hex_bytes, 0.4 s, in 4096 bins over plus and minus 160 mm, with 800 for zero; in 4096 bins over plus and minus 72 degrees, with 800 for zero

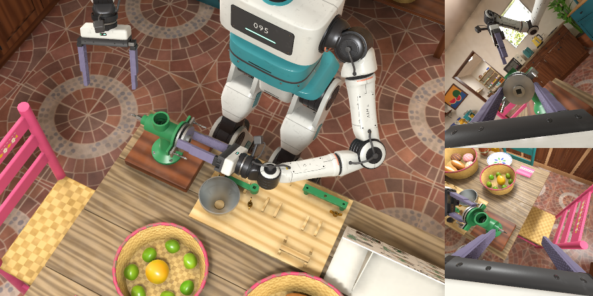R -327 1385 992, -2 87 -50, -99 5 13, 128. L -111 1500 870, -89 0 46, 35 64 68, 83. Base. Camera 1664, -1 87 49, 100 1 0

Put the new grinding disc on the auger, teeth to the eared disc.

8008008008008008000008027FF82F8008008006DF800800800
